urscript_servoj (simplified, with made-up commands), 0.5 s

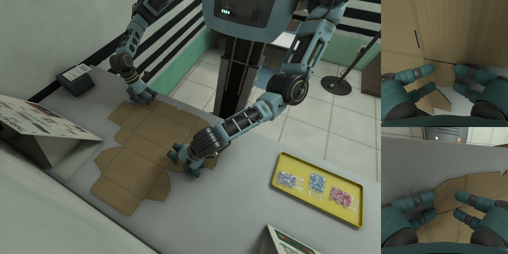R joints -3 53 -16 104 70 -76 -73, 379 -285 0, 0 37 -93, -1 93 37, 29, tips 19 -22 108, 19 23 109, -19 23 109, -19 -22 108. L joints 44 4 -44 54 48 -71 -64, 565 10 2, 10 -38 -92, 4 93 -38, 28, tips 19 21 108, 19 -23 109, -19 -23 109, -19 23 109. Torso joints 792. Base. Camera 792 179 653, -50 -28 -82, -48 88 -1
right: servoj([-0.0481, 0.9282, -0.2778, 1.8162, 1.2234, -1.3340, -1.2755])
right: rq_move(188)
right: set_thumb([0.019, -0.022, 0.108])
right: set_index([0.019, 0.023, 0.109])
right: set_middle([-0.019, 0.023, 0.109])
right: set_ring([-0.019, -0.022, 0.108])
left: servoj([0.7637, 0.0738, -0.7607, 0.9363, 0.8387, -1.2366, -1.1106])
left: rq_move(191)
left: set_thumb([0.019, 0.021, 0.108])
left: set_index([0.019, -0.023, 0.109])
left: set_middle([-0.019, -0.023, 0.109])
left: set_ring([-0.019, 0.023, 0.109])
set_torso([0.792])
set_base([0.000, 0.000, 0.0000])

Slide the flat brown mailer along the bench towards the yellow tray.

right: servoj([-0.0052, 0.8390, -0.3838, 1.9047, 1.1009, -1.3456, -1.1221])
right: rq_move(184)
right: set_thumb([0.019, -0.024, 0.110])
right: set_ring([-0.019, -0.024, 0.110])
left: servoj([0.6885, 0.2272, -0.7118, 1.0893, 0.8895, -1.2831, -1.1588])
left: rq_move(182)
left: set_thumb([0.019, 0.026, 0.111])
left: set_index([0.019, -0.023, 0.108])
left: set_middle([-0.019, -0.023, 0.108])
set_base([0.000, 0.000, 0.0003])
